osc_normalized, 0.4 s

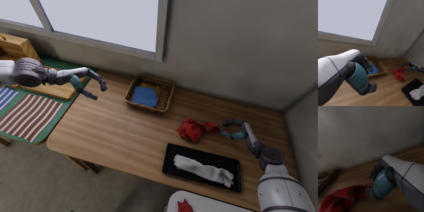R 851 -399 48, 8 80 -59, 100 -6 5, 35, tips 22 30 153, 30 86 154, 6 86 154. L 616 204 221, 3 -78 -63, -100 -4 0, 42, tips 21 -27 153, 30 -90 154, 5 -89 155. Base. Camera 319 -219 777, 54 22 -81, 46 -88 7

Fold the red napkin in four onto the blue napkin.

[0.003, 0.047, -0.035, 0.000, 0.000, 0.000, 0.40, 0.000, 0.000, 0.000, 0.000, 0.000, 0.000, 0.000, 0.000, 0.000, 0.000, 0.000, 0.000, 0.000, 0.000, 0.000, 0.29, 0.000, 0.000, 0.000, 0.000, 0.000, 0.000, 0.000, 0.000, 0.000, 0.000, 0.000, 0.000]
